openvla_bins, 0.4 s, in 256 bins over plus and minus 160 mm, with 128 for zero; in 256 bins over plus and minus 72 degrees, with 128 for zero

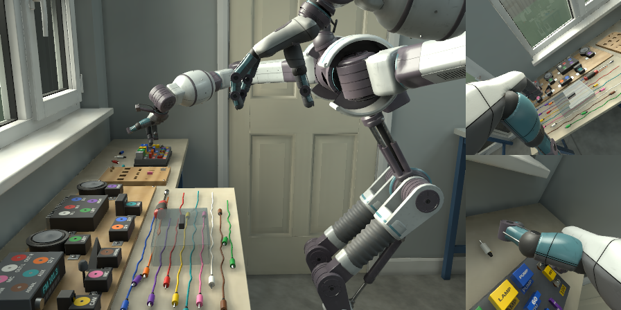R -346 -40 1930, -2 97 25, -35 -24 90, 0, tips 116 60 78, 26 80 136, 9 54 93. L 84 -115 922, 0 97 25, 100 0 -1, 119, tips 22 14 152, 30 -130 154, 6 -130 154. Base. Camera 487, 0 -97 -25

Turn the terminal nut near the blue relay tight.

125 125 137 128 126 127 0 128 128 128 128 128 128 128 128 128 128 128 128 128 128 128 255 128 128 128 128 128 128 128 128 128 128 128 128
